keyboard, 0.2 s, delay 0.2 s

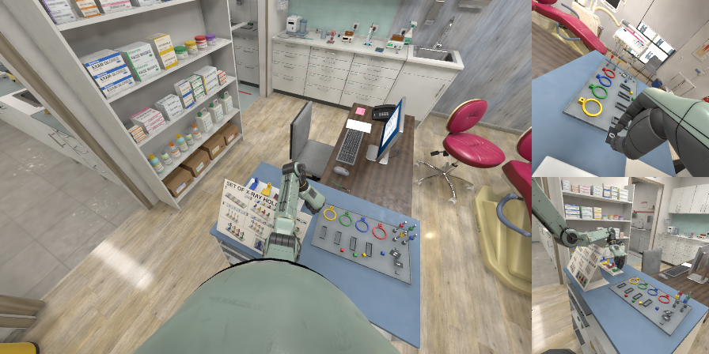R 232 830 484, 3 100 1, 83 -2 -55, 3, tips 19 39 149, 22 70 151, 8 54 76, -13 52 68. Base. Camera 943, 0 77 64, 100 0 0

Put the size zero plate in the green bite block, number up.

> a25 f15 w22 q1 x3
